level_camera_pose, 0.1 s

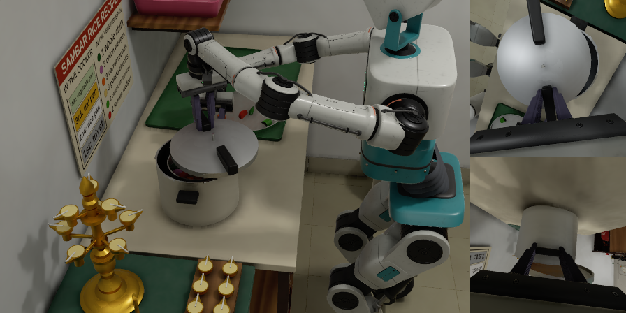R -114 1060 1427, -13 34 -93, 99 0 -14, 56. L -109 967 1370, 0 100 0, -92 0 -38, 26. Base. Camera 1190, -2 62 78, 100 3 0
R471765607487534407599500486056 L473742593500600500408500462026 B500500500

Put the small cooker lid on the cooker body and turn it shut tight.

R472765607486534407599500485046 L465742591500600499408500462000
